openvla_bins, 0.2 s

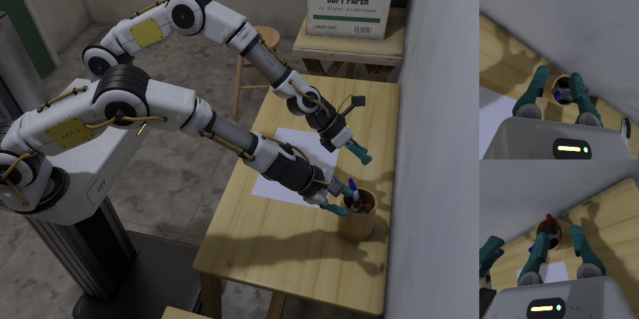R 228 92 880, 80 46 38, -34 88 -34, 30. L 290 -12 947, 75 62 22, -7 40 -91, 30. Camera 1634, -9 -70 -71

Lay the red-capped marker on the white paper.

136 125 131 130 128 125 106 140 106 143 126 129 129 106
